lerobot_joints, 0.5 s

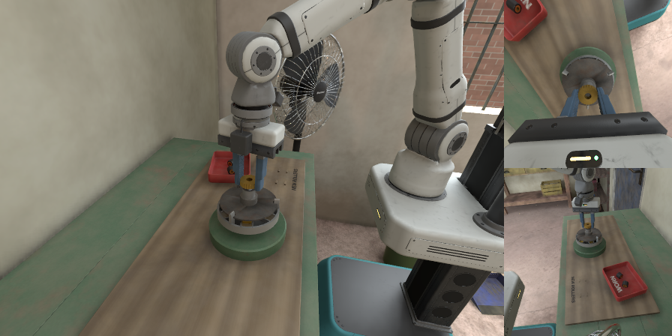R joints -36 25 93 0 61 141, 503 323 144, 0 0 -100, -97 26 0, 34. Torso joints 397. Camera 416 734 413, 17 -85 -50, -98 -22 3
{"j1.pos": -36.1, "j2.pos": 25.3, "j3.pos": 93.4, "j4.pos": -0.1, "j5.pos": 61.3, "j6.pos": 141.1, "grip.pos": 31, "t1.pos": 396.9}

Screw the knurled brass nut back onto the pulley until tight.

{"j1.pos": -36.0, "j2.pos": 25.2, "j3.pos": 93.6, "j4.pos": 0.0, "j5.pos": 61.1, "j6.pos": 167.7, "grip.pos": 44, "t1.pos": 397.0}
